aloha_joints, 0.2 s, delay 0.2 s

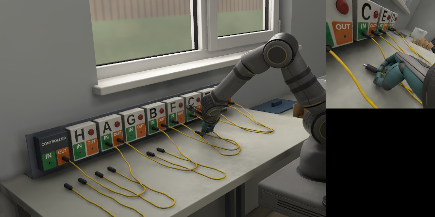R joints -43 23 -29 115 -54 37 149, 524 20 3, 45 8 -89, 18 -98 1, 0, tips 15 30 91, 16 44 92, 5 37 59. Torso joints 449. Base. Camera -387 1073 487, 71 -66 -25, -69 -72 -6
[-0.752, 0.406, -0.510, 2.007, -0.941, 0.649, 2.592, 0.00, 0.015, 0.030, 0.091, 0.016, 0.044, 0.092, 0.005, 0.037, 0.059, 0.449, 0.000, 0.000, 0.000]

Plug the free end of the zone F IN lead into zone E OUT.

[-0.682, 0.262, -0.518, 1.929, -0.829, 0.803, 2.362, 0.00, 0.016, 0.041, 0.085, 0.019, 0.033, 0.085, 0.005, 0.037, 0.056, 0.449, 0.000, 0.000, 0.000]
